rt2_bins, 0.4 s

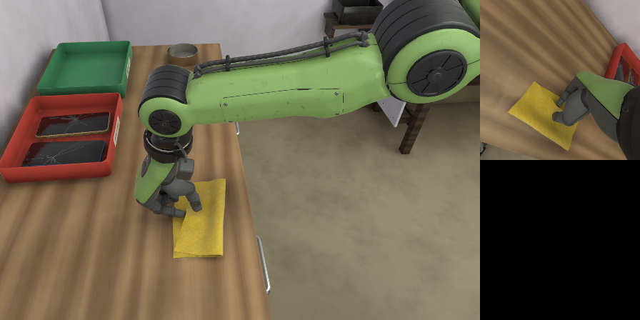R 629 -303 27, -48 -10 -87, 87 -9 -48, 8, tips 15 30 124, 15 63 126, 7 44 73, -10 40 66. Camera 601 95 507, -11 -72 -68, -99 13 2

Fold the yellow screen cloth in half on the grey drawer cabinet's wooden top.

0 135 127 136 126 118 126 212 128 124 128 128 132 128 128 128 128 128 128 128
